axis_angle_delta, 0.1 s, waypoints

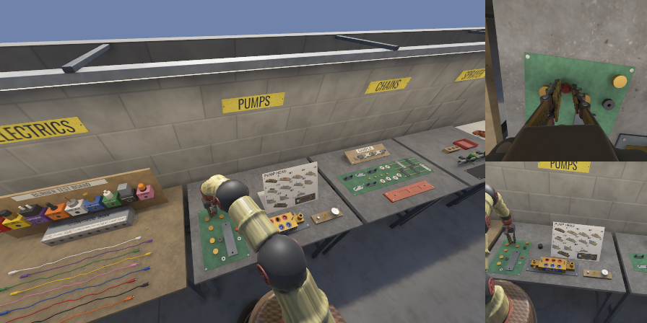R 603 437 41, 0 0 -100, 51 -86 0, 22. Base. Camera 64 206 1057, 72 4 -69, 7 -100 0

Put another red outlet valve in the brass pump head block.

position: 0.2 -3.9 2.1; rotation: -0.48 0.87 -0.07 0.1; gripper: 1.7
base: 0.0 0.0 0.0
